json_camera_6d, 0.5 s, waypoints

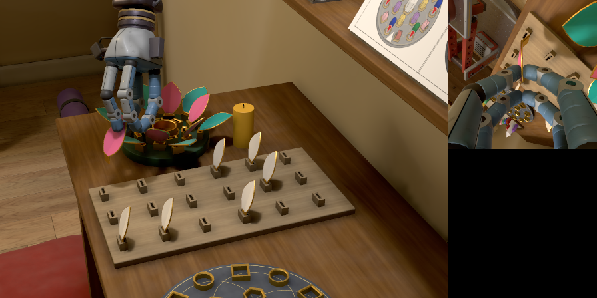R -148 -40 1114, -6 100 -8, 52 10 85, 0, tips 18 -6 147, 18 7 146, -18 6 146, -18 -6 146. Base. Camera 678, 0 -85 -52
{"arm": {"position": [-0.148, -0.040, 1.114], "rotation": [-0.851, -0.006, 0.525, 0.522, 0.098, 0.848], "gripper": 0.000, "thumb": [0.018, -0.006, 0.147], "index": [0.018, 0.007, 0.146], "middle": [-0.018, 0.006, 0.146], "ring": [-0.018, -0.006, 0.146]}, "base": [0.000, 0.000, 0.000]}

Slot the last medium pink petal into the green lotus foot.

{"arm": {"position": [-0.140, -0.108, 1.163], "rotation": [-0.945, 0.326, -0.021, -0.082, -0.173, 0.981], "gripper": 0.000, "thumb": [0.018, 0.000, 0.144], "index": [0.018, -0.002, 0.142], "middle": [-0.018, -0.003, 0.142], "ring": [-0.018, 0.003, 0.142]}, "base": [0.000, 0.000, 0.000]}
